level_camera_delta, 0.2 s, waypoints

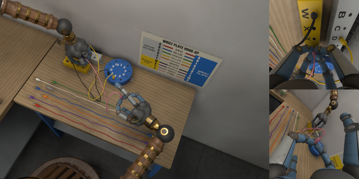R -19 1052 484, -71 17 68, 69 0 73, 7, tips 0 -13 162, 115 0 177, 0 14 163, -116 0 177. L -246 1167 771, 22 97 -8, -35 16 92, 8, tips 0 15 178, 14 0 178, 0 -12 178, -13 0 178. Base. Camera 1243, 4 89 45, 100 -5 0

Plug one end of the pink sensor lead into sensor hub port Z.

R500500500500500500493t500509493i500500500m500486489r500500500 L500509499500500500492t500486492i479500487m500520487r520499487 B500500500
